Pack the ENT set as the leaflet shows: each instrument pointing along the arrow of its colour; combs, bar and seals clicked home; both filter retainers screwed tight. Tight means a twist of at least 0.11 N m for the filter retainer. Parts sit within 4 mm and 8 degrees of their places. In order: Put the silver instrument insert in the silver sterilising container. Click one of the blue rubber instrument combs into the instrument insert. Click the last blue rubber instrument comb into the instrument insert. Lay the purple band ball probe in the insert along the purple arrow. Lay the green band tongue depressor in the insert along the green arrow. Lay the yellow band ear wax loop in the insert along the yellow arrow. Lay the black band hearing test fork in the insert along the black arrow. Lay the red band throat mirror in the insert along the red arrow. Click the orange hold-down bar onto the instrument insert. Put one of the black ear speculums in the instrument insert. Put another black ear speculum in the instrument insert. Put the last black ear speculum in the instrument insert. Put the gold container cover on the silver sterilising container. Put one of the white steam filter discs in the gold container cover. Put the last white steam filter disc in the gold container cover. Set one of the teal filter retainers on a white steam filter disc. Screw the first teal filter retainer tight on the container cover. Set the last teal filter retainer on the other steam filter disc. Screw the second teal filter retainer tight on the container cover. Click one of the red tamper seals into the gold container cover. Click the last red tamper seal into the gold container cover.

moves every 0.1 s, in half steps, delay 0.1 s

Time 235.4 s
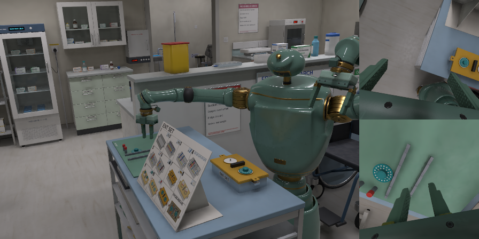C517 R452644640498600494590499457034e511598687 L623576501461589477450500586110e704567513

R412532568500484503500
R430554554500488503500
R460564530502492504500
R484556513
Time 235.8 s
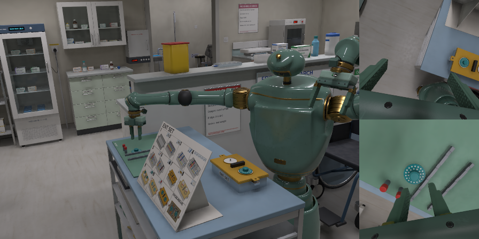C517 R435651653498600492595499467034e507599675 L623576501461589477450500586110e704567513

R496532505
hold
hold
R500516500
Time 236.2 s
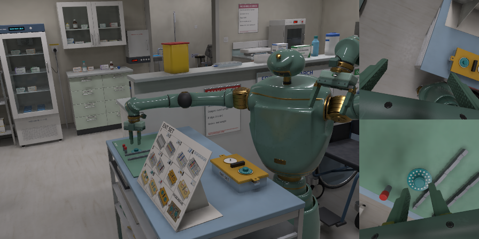C517 R434657653497600493595501468034e507602674 L623576501461589477450500586110e704567513

R500534500
R501538498e497506495
R501532498
R500520500
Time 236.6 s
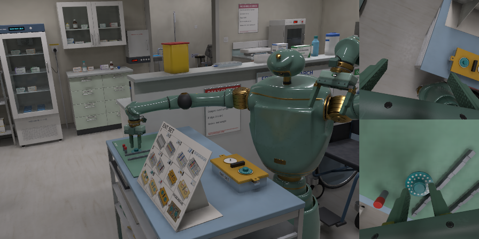C517 R434664653497600493595501468034e506603673 L623576501461589477450500586110e704567513

R500514503
R500508503
hold
hold
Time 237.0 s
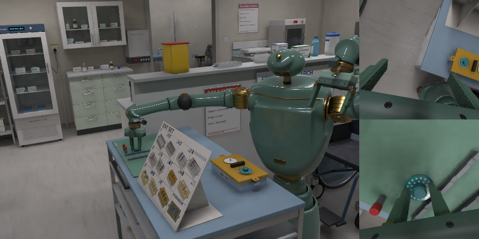C517 R434667653497600493595501468034e506604673 L623576501461589477450500586110e704567513

R500498500500500500482
hold
hold
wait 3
R502484501
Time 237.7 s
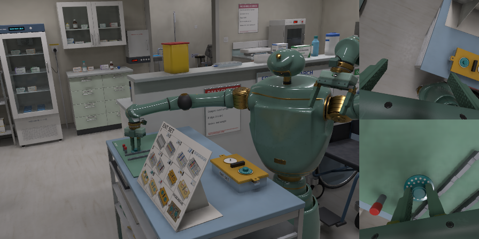C517 R434667653497600493595501468025e506604672 L623576501461589477450500586110e704567513

R502466501
R502446501
R504434498498498499500
R515416491498486499500
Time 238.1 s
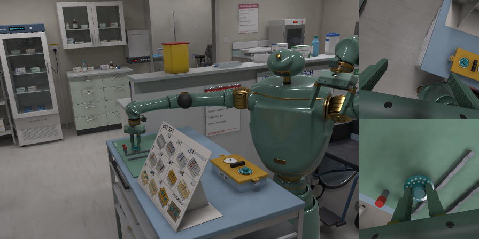C517 R434660653497600493595501468025e507602674 L623576501461589477450500586110e704567513

R528406487501470498500
R550418479501456498500
R569438471501446498500
R578456468500440497500
